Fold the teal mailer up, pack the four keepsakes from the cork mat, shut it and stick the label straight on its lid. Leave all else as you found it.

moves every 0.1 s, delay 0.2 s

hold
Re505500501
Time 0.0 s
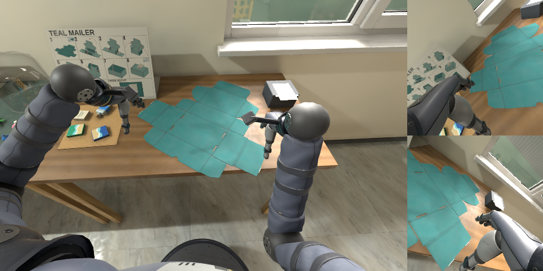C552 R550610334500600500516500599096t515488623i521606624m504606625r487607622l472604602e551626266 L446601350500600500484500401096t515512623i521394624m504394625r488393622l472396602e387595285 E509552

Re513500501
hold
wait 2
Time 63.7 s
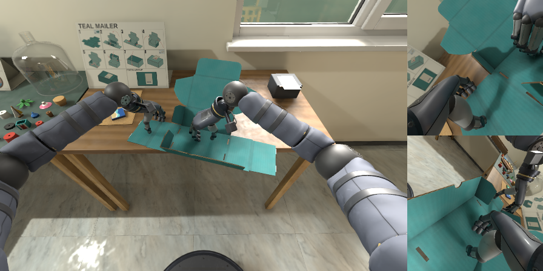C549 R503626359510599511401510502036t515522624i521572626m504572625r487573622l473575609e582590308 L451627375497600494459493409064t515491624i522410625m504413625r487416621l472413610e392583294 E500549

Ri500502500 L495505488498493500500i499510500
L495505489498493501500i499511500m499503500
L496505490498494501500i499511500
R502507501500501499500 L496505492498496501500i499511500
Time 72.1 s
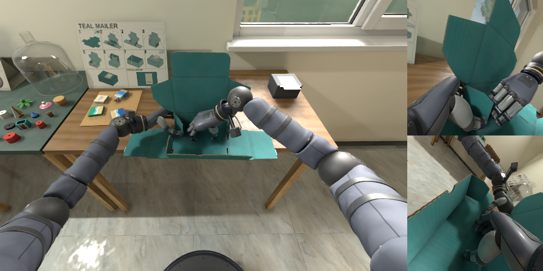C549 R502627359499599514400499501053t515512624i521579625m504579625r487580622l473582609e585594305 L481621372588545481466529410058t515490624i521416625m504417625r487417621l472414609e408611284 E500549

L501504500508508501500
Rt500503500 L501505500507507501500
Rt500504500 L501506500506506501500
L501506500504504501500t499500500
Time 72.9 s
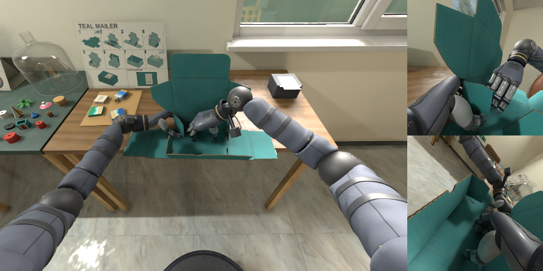C549 R502627359499599514400499501052t515513624i521580625m504579625r487580622l473582609e585594305 L481624371583549475453540422055t516487624i521415625m504417625r487417621l472414609e413611289 E500549

Rt501504500 Lt497505501i500504501
Rt501504500 Lt496506501
L502506499t495508500i500505500
Lt494509500
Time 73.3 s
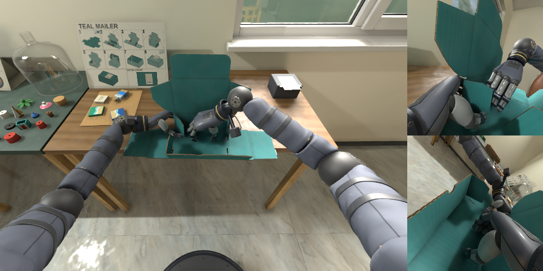C549 R502627359499599515400499501049t515516625i521579626m504579625r487580622l473582609e585594305 L481625371583549475453540422054t518485625i521415626m504417625r487417621l472414609e413611289 E500549

R502506500 Lt494510500i501505500
R503498499t501501499 Lt493510499
R505487497499500499500t501496500i500505500m500504501r500504500l500504500 Lt493511499i501505500
R508473495498502502500t500492500i500507500m500506501r500506500l500506500e511488502 Lt492511499
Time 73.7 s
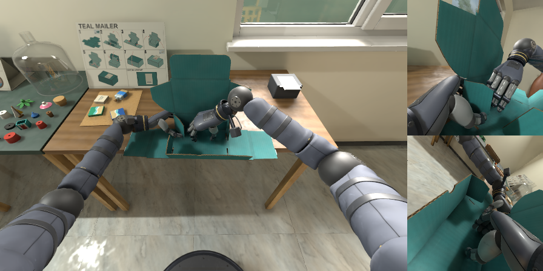C549 R503626358500599514400499501048t515517624i522580626m504580625r487580622l473582610e585594305 L482625371583549475453540421054t518486625i522416626m504417625r487417621l472414609e413611288 E500549

R511465494495504505500t500492500i499505499m500505500 Lt491511499
R515465493491508510500 Lt490511499i499504500
R519469494487511514500 Lt490511499i499503500
R525477496485513517500t500499500 Lt489511499
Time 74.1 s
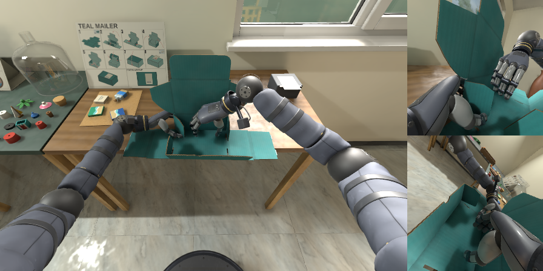C549 R508612355489599505401489510061t515509624i521585625m504585625r487586622l473588609e591590304 L482625371583549475453540421055t518488624i521418626m504417625r487417621l472414609e414611288 E500549

R530484496484514518500 Lt488512499
R535491496483515519500 Li500502499
R538496497483515519500 Lt487512498i500501499
R538501499483514519500
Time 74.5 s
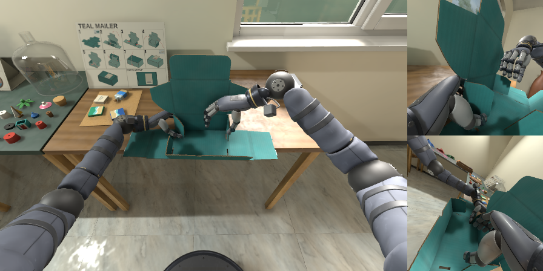C549 R520605353462592487412468536062t515508624i521586625m504585625r487586622l473588609e602594294 L482625371583549475453540421055t518488625i521418625m504417625r487417621l472414609e413611288 E500549

R536507500483514519500 Lt487512498
R534514502483514519500 Lt486512498i501500500
R531520505483514518500 Lt492508500i501502501r500503500l500503500
R525524511484514518500 Lt496504500i501501501r500506500l500507500
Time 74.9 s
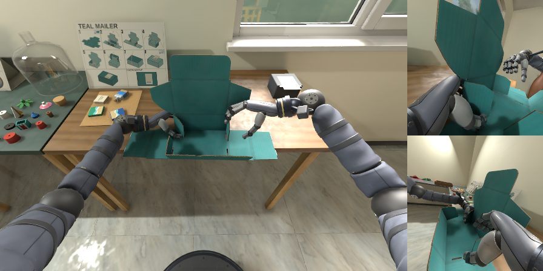C549 R533607352437575478431459559062t515508624i521586625m504585625r487586622l473588609e611601280 L482625371583549475453540421056t517489624i521418625m504417625r487417621l472414609e413611289 E500549

R518526517486513516500 Lt498503500
R507524525489509512500e485511505 Li500501500
R498519532493506508500
R489512535
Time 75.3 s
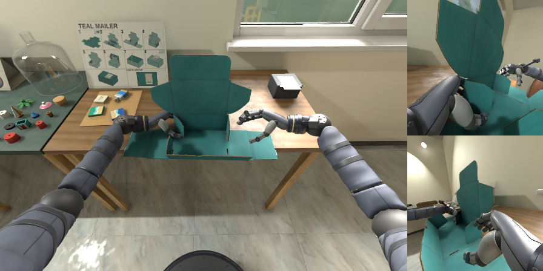C549 R540616359418553478453459578062t515508624i521586625m504585625r487586622l473588609e608608275 L481625371583549475452540421054t519487624i521417626m504417625r487422621l472421609e413611288 E500549

R481508532499501500500
R472505523
R466504512
R464503503
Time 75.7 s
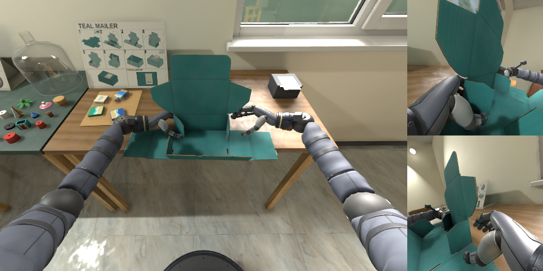C549 R533620372416549479456460581062t515508624i521586625m504585625r487586622l473588609e597608287 L482625370583549475452540421054t520487624i521417625m504417625r487422621l472421609e413611288 E500549

R466502499
R473503495
R481504493e498505497
R490506493e501504496
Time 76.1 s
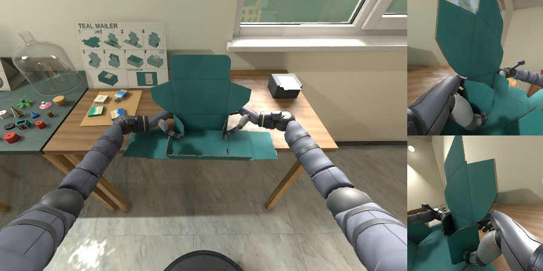C549 R518622372416550479456460581062t515508624i521586625m504585625r487586622l473588609e591610288 L482625370583549475452540421054t520487624i521417625m504417625r487422621l472421609e414611288 E500549

R496508495
R499510497
R499510498
R500507499t498500500
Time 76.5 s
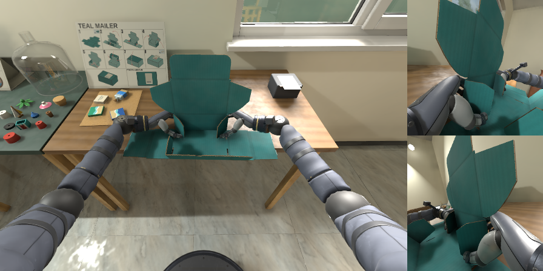C549 R516625370416550479456460581061t517509624i521586625m504585625r487586622l473588609e590612287 L482625371583550475452540422054t520487624i521417625m504417625r487422621l472421609e413611288 E500549

hold
Rt495497500
Rt494496500
Rt493496500 L499503499
Rt492495500 L493498500
L484492501
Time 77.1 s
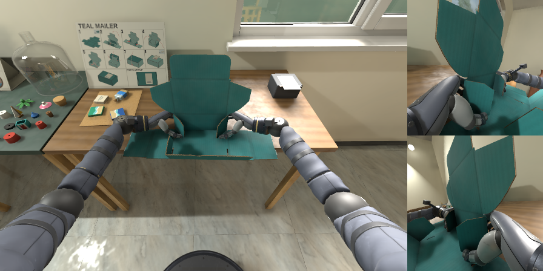C549 R516625370416550479456461581060t519511624i521586625m504585625r487586622l473588609e590612287 L481625371583550475452540422054t520486624i521417625m504417625r487422621l472421609e413611288 E500549

Rt491494500 L471489503e484491499
Rt490494500 L462489502500499500500e481489498
Rt489493500 L458491497499498501500t499499500i500499500r500494500l500493500e476491491
L459492490498496504500
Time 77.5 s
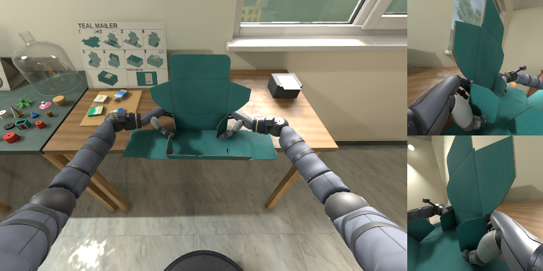C549 R516625370416549479456461581060t518511625i521586625m504585625r487586622l473588609e590612287 L470621371583550475453539421059t515491624i521417625m504417625r487422621l472421609e407607288 E500549

Rt488493499 L468492480495491508500
L478493473493485512500t500499500
Rt494496499i500499500r500494500l500494500 L487495468491482516500
Rt497497499 L493496467491481517500
